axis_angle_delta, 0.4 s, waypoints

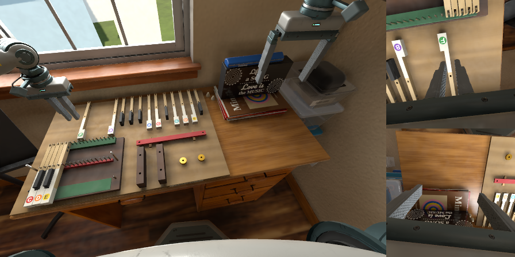R 527 -309 282, 0 0 -100, 0 100 0, 128. L 602 445 87, -1 0 -100, -10 99 0, 19. Base. Camera 129 -6 576, 61 -5 -79, -8 -100 0

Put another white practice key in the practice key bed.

right position: 0.0 0.0 -0.1
left position: 8.8 0.2 -1.5; rotation: 0.41 -0.91 -0.10 0.7
base: 0.0 0.1 0.0
